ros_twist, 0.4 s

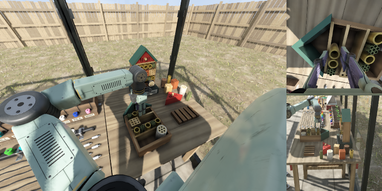R 555 -266 106, -1 -1 -100, -100 1 1, 38. Base. Camera 224 -50 562, 61 -45 -65, -59 -80 0

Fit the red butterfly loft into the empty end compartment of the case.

twist: {linear: {x: 0.062, y: 0.088, z: 0.082}, angular: {x: 0.00, y: 0.00, z: 0.00}}
gripper: {position: 0.038}
cmd_vel: {linear: {x: 0.000, y: 0.000}, angular: {z: 0.000}}
